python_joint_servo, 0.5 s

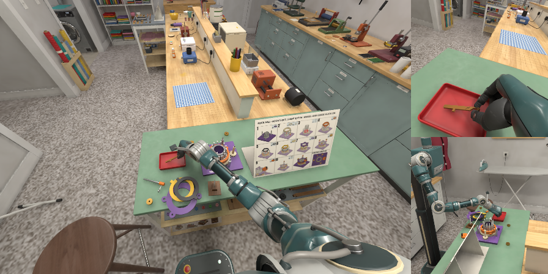R joints 25 13 -39 81 20 -48 46, 591 46 49, 2 45 -89, 100 -1 1, 0, tips 16 37 125, 16 55 126, 7 44 64, -10 42 58, -22 41 52. Torso joints 874. Base. Head -10 50. Camera 129 -16 731, 63 -11 -77, -18 -98 0
arm.servo_j([0.428, 0.225, -0.680, 1.418, 0.342, -0.846, 0.808])
arm.gripper.move(0.000)
arm.move_thumb(0.016, 0.037, 0.125)
arm.move_index(0.016, 0.055, 0.126)
arm.move_middle(0.007, 0.044, 0.064)
arm.move_ring(-0.010, 0.042, 0.058)
arm.move_little(-0.022, 0.041, 0.052)
torso.move(0.874)
base.move(0.000, 0.000, 0.000)
head.move(-0.176, 0.873)

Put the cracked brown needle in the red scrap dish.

arm.servo_j([0.453, 0.221, -0.747, 1.353, 0.258, -0.854, 0.849])
arm.move_thumb(0.017, 0.045, 0.122)
arm.move_index(0.017, 0.048, 0.123)
arm.move_middle(0.006, 0.044, 0.064)
arm.move_ring(-0.011, 0.042, 0.057)
arm.move_little(-0.021, 0.040, 0.053)
head.move(-0.175, 0.873)
